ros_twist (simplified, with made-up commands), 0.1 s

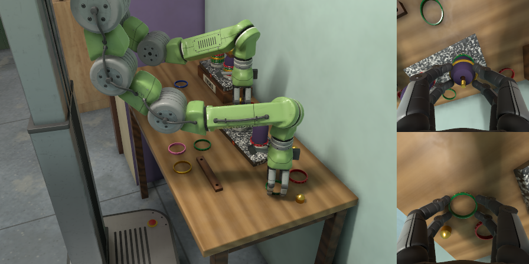R 505 -319 816, 0 0 -100, 35 94 0, 46, tips 19 -30 147, 18 31 147, -18 31 147, -18 -31 147. L 488 -12 912, 0 0 -100, 24 97 0, 36, tips 19 25 145, 18 -27 146, -18 -25 145, -18 27 146. Base. Camera 108 -1111 1617, 17 80 -58, 98 -22 -2

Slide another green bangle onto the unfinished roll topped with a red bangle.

right_twist: {linear: {x: 0.000, y: 0.000, z: 0.000}, angular: {x: 0.00, y: 0.00, z: 0.00}}
right_gripper: {position: 0.029}
right_thumb: {thumb_x: 0.000, thumb_y: -0.054, thumb_z: -0.010}
right_index: {index_x: 0.000, index_y: 0.044, index_z: -0.009}
right_middle: {middle_x: 0.000, middle_y: 0.036, middle_z: -0.009}
right_ring: {ring_x: 0.000, ring_y: -0.033, ring_z: -0.010}
left_twist: {linear: {x: 0.000, y: 0.001, z: -0.081}, angular: {x: 0.00, y: 0.00, z: 0.00}}
left_gripper: {position: 0.021}
left_thumb: {thumb_x: 0.000, thumb_y: 0.000, thumb_z: 0.000}
left_index: {index_x: 0.000, index_y: 0.000, index_z: 0.000}
left_middle: {middle_x: 0.000, middle_y: 0.000, middle_z: 0.000}
left_ring: {ring_x: 0.000, ring_y: 0.000, ring_z: 0.000}
cmd_vel: {linear: {x: 0.000, y: 0.000}, angular: {z: 0.00}}
